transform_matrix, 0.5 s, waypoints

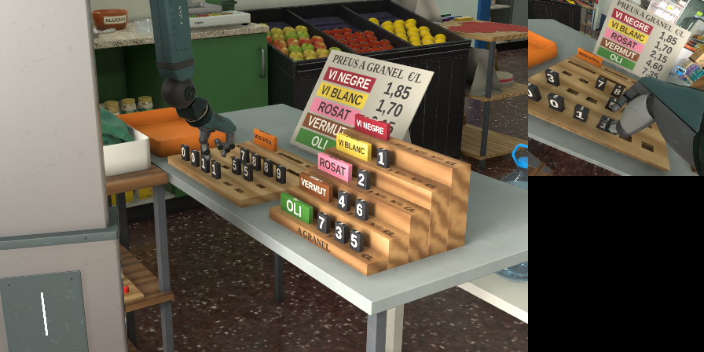R 399 -376 863, 34 6 -94, 26 -97 3, 13, tips 15 27 124, 15 67 125, 6 43 74. Base. Camera -1323 -152 1398, 93 -18 -33, -20 -98 -1
matrix: 0.904 0.259 0.339 0.399 0.254 -0.965 0.060 -0.376 0.342 0.032 -0.939 0.863; gripper: 0.013; thumb: 0.015 0.027 0.124; index: 0.015 0.067 0.125; middle: 0.006 0.043 0.074
base: 0.000 0.000 0.000

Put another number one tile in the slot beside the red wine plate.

matrix: 0.905 0.266 0.333 0.400 0.261 -0.963 0.061 -0.376 0.337 0.032 -0.941 0.842; gripper: 0.007; thumb: 0.015 0.033 0.124; index: 0.015 0.062 0.125; middle: 0.006 0.044 0.075
